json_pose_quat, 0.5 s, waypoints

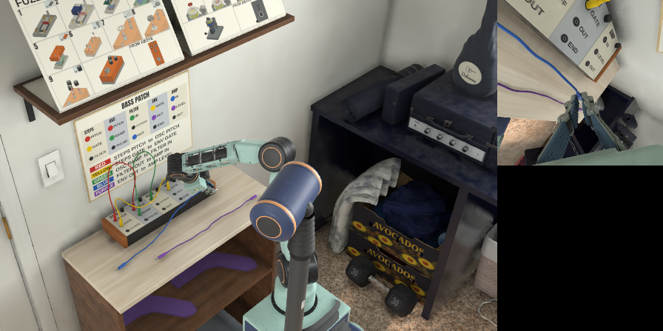R 525 -85 105, 15 -61 -78, 78 -41 47, 9. Base. Camera -744 1004 1532, 55 -56 -62, -70 -71 1
{"arm": {"position": [0.525, -0.085, 0.105], "rotation": [0.322, 0.837, 0.435, -0.080], "gripper": 0.009}, "base": [0.000, 0.000, 0.000]}

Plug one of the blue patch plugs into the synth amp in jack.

{"arm": {"position": [0.543, -0.100, 0.143], "rotation": [0.277, 0.932, 0.216, 0.089], "gripper": 0.000}}
